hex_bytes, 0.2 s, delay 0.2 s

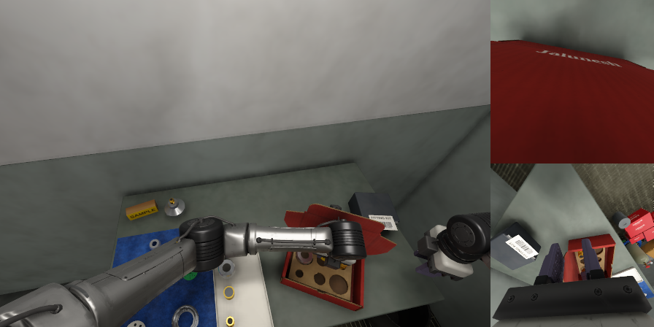R 439 584 185, 0 100 0, -35 0 -94, 30. L 239 677 242, 7 98 19, 94 0 -34, 29. Base. Camera 768, 0 76 65, 100 0 0

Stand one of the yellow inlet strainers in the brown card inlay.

800800800800800800AD37EA806868800800800CC2800800800
